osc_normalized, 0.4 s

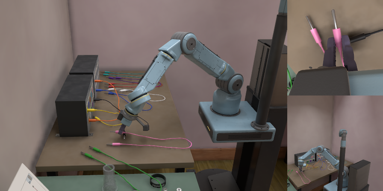R 643 294 48, 42 -7 -91, -16 -99 0, 12. Base. Camera 621 1401 748, -6 -90 -43, -100 7 1

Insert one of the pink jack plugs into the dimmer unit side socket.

[-0.232, 0.006, 0.515, 0.000, 0.000, 0.000, 0.99, 0.000, 0.000, 0.000]
